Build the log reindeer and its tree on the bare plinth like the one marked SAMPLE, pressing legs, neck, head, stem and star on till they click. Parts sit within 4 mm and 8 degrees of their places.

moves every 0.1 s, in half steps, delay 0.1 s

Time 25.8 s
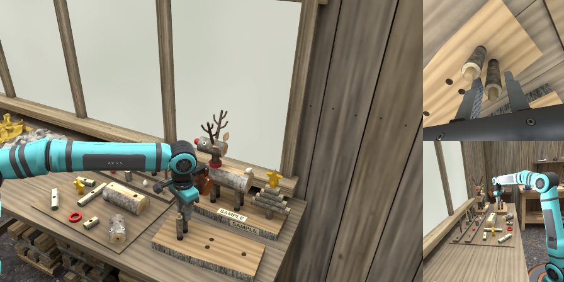C530 R481709478500600500439500579038

hold
R497496498
hold
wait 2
R497482500
R497464500
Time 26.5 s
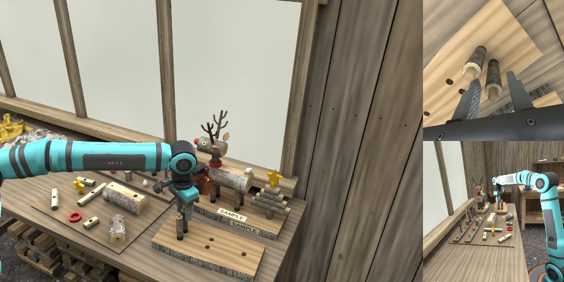C530 R481708478500600500439500579038

R493436502
R486418509500504497500
R461412531500510497500
R436416557501518496500
R417426583501524496500
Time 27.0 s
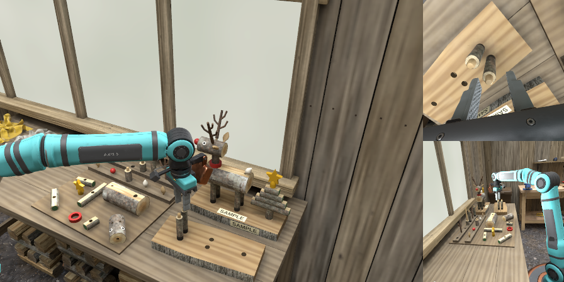C530 R479697481501600500441501581038

R410440600502528494504
R411454614501530496500
R416470624502530497500
R422484633501528498500
R431496638503524499500
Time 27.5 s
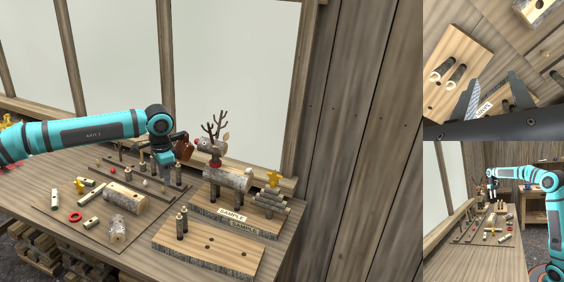C530 R463687501504600500457502590042

R439506641502522501500
R445512644502518501500
R449518645501516503500
R453520647501514503500
R456524648501512504500
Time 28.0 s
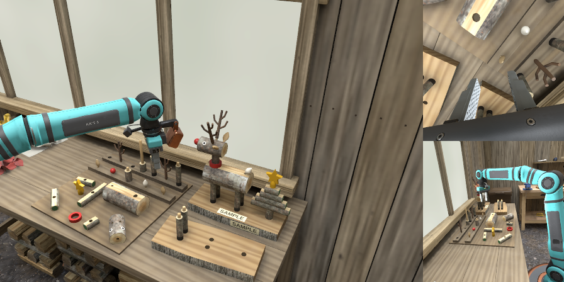C530 R452689528504600499470502595042

R459526648503510505500
R463524643
R465524634501506504500
R471518610501504504500
R478514585
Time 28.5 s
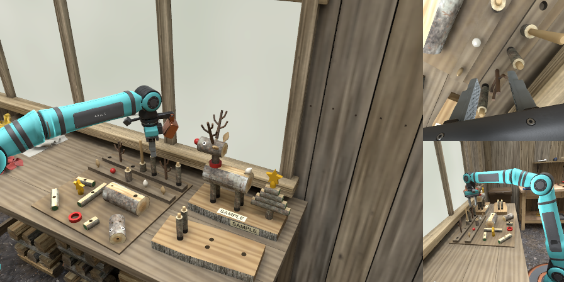C530 R445694555501600499475501597042

R485506552
R491504527
hold
hold
hold
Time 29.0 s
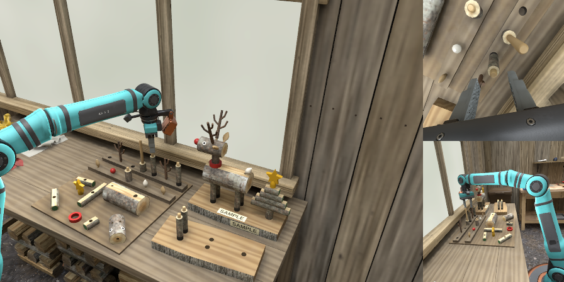C530 R443696564500600500476500597042

R498496500
R498500500
R498514500
R499536498
R499556498
R499566498
R498564500
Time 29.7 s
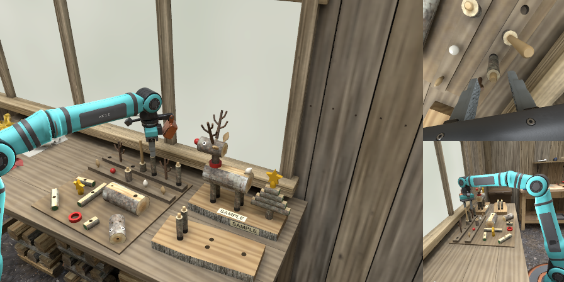C530 R443701564500600500476500597042

R496554499
R496536499
hold
hold
hold
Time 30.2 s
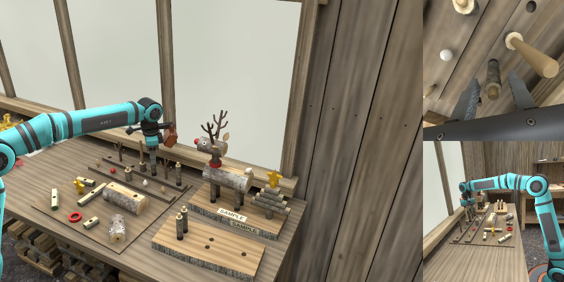C530 R443710564500600500476500597042

R498498500
R498498500500500498460
R498498500500500498460
R498496500500500500472
hold
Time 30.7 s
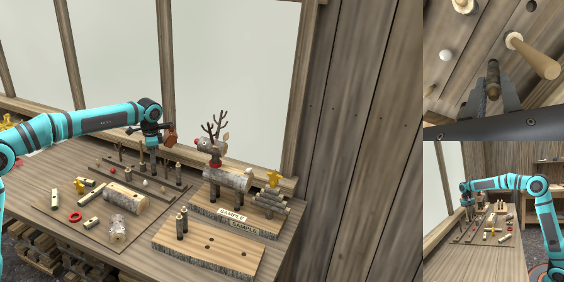C530 R443710564501600500476500597020

hold
hold
R496480499
R497462495
R502446476
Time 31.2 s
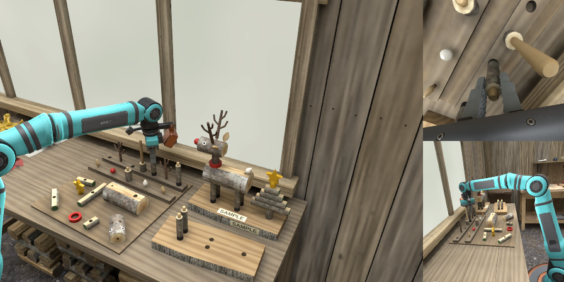C530 R443709564500600500476500597020

R506436450502502499500
R510428416
R516424393
R521422378500502498500
R523420370
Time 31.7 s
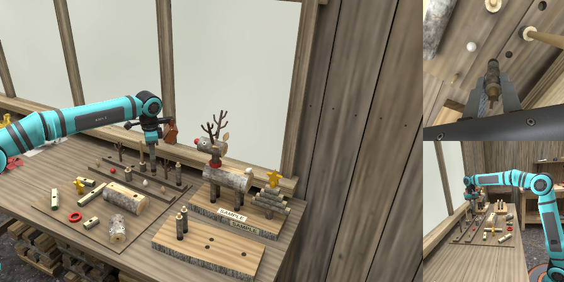C530 R445697552500600501477499597020

R527422367500502498500
R529424365
R533428364500502498500
R535430364500502498500
R537432363
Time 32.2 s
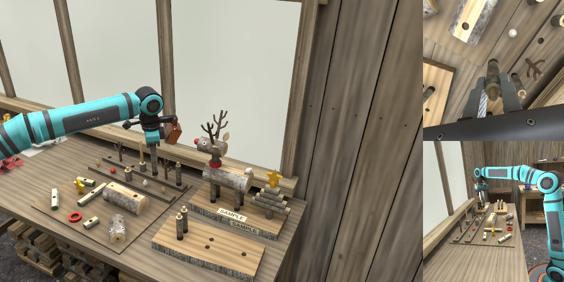C530 R451683527501600502478498598020

R541436362500504498500
R547442361
R552448362
R559454363498504500500
R567462365498504500500
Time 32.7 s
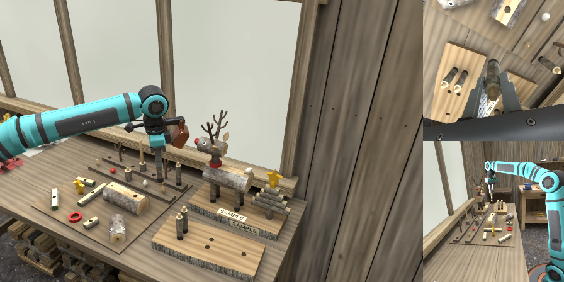C530 R461671498502600503480498598020

R576474368498506500500
R584486372
R592504381498506500500
R601520390498506502500
R604544404498506502500
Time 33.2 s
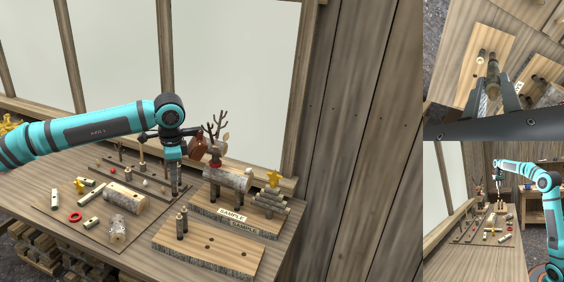C530 R476669476502600502483498599020

R605564418498506502500
R597588434496504501500
R586604450
R567618467498502500500
R549622479498502500500
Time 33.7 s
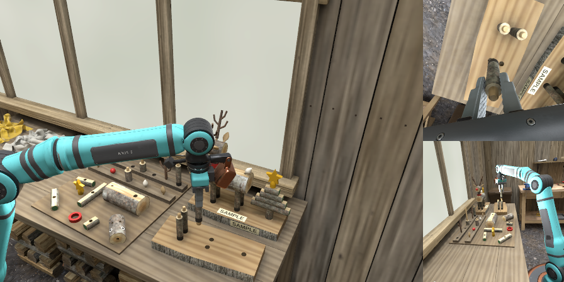C530 R497686462500600500486500599020

R530606488
R515582494
R504550499
hold
hold
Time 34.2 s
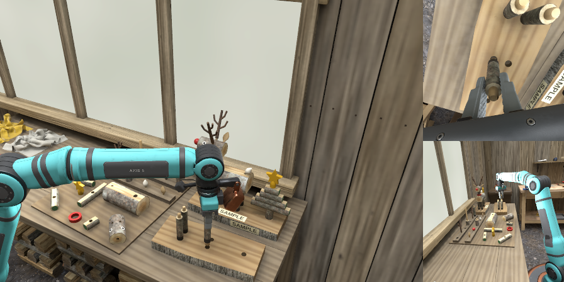C530 R501702460500600500487500599020

hold
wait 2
R496500499
R496506499
R496510499502500500500
R498512500
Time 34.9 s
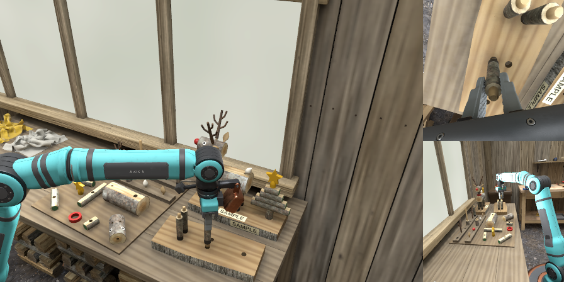C530 R501703460500600500487500599020

R498512500
R498512500
R498512500
R498512500
R498512500
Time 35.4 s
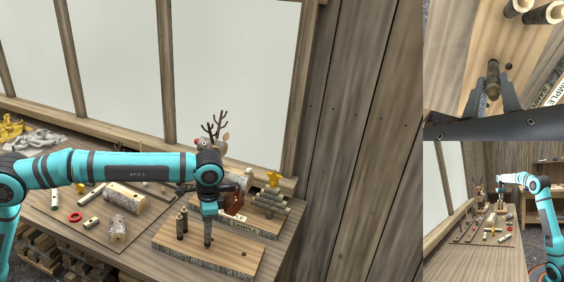C530 R501706460500600501487499599020

R496512499
R496512499
R496512499
R498512500
R498516500
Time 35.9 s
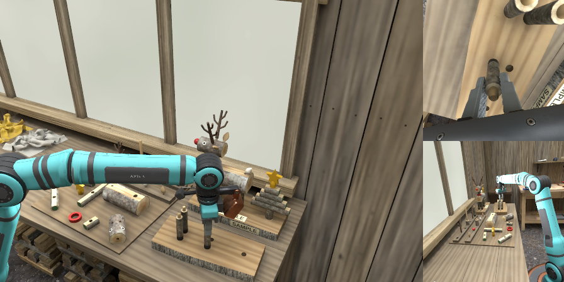C530 R501708460500600501487499599020

R498520500
R498524500
R498524500
R498498500500500500500
hold
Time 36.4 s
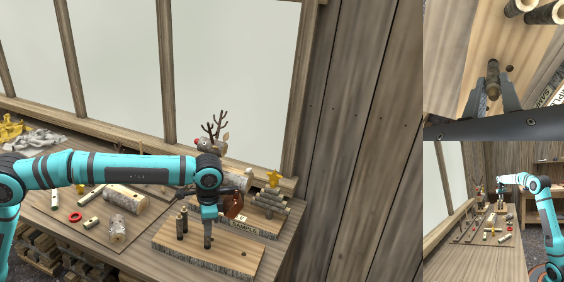C530 R501708460500600501487500599020

hold
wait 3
R498498500500500500518
hold
hold
hold
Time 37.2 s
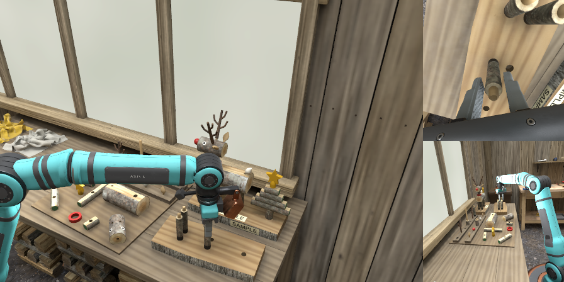C530 R501709460500600500487500599038

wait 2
R496494498
R496480498
R496462499
R494436503
R489416511
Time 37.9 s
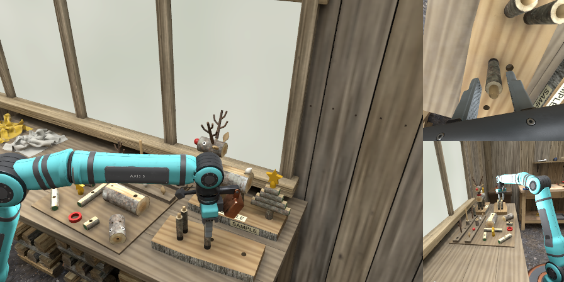C530 R501706460500600500487500599038

R465410534502498496500
R438416560505498495500
R412428583505496493500
R396438595505496493504
R391448602505496493500
